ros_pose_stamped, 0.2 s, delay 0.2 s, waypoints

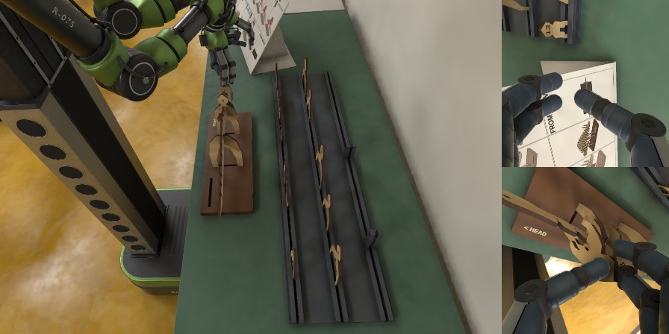R 318 145 192, 9 -45 -89, 60 -69 41, 0, tips 0 12 134, 12 32 147, -12 22 151. L 375 411 137, 50 1 -87, -87 -1 -50, 11, tips 0 -1 140, 12 -29 147, -12 -29 147. Base. Camera 451 -653 810, -6 59 -80, 100 0 -7
right_pose: {position: {x: 0.3178, y: 0.1450, z: 0.1921}, orientation: {x: 0.919, y: 0.316, z: -0.033, w: 0.234}}
right_gripper: {position: 0.0000}
right_thumb: {thumb_x: 0.0000, thumb_y: 0.0118, thumb_z: 0.1344}
right_index: {index_x: 0.0115, index_y: 0.0324, index_z: 0.1467}
right_middle: {middle_x: -0.0115, middle_y: 0.0219, middle_z: 0.1507}
left_pose: {position: {x: 0.3750, y: 0.4106, z: 0.1370}, orientation: {x: -0.686, y: 0.681, z: -0.180, w: 0.183}}
left_gripper: {position: 0.0111}
left_thumb: {thumb_x: 0.0000, thumb_y: -0.0011, thumb_z: 0.1403}
left_index: {index_x: 0.0115, index_y: -0.0293, index_z: 0.1467}
left_middle: {middle_x: -0.0115, middle_y: -0.0292, middle_z: 0.1466}
base: {forward: 0.0000, left: 0.0000, turn_left: 0.000}

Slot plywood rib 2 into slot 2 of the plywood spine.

right_pose: {position: {x: 0.3160, y: 0.1430, z: 0.1786}, orientation: {x: 0.921, y: 0.312, z: -0.036, w: 0.232}}
right_gripper: {position: 0.0003}
right_thumb: {thumb_x: 0.0000, thumb_y: 0.0171, thumb_z: 0.1306}
right_index: {index_x: 0.0115, index_y: 0.0327, index_z: 0.1469}
right_middle: {middle_x: -0.0115, middle_y: 0.0093, middle_z: 0.1472}
left_pose: {position: {x: 0.3748, y: 0.4105, z: 0.1368}, orientation: {x: -0.683, y: 0.684, z: -0.180, w: 0.182}}
left_gripper: {position: 0.0112}
left_thumb: {thumb_x: 0.0000, thumb_y: -0.0012, thumb_z: 0.1403}
left_index: {index_x: 0.0115, index_y: -0.0292, index_z: 0.1470}
left_middle: {middle_x: -0.0115, middle_y: -0.0296, middle_z: 0.1470}
base: {forward: 0.0003, left: -0.0004, turn_left: 0.000}
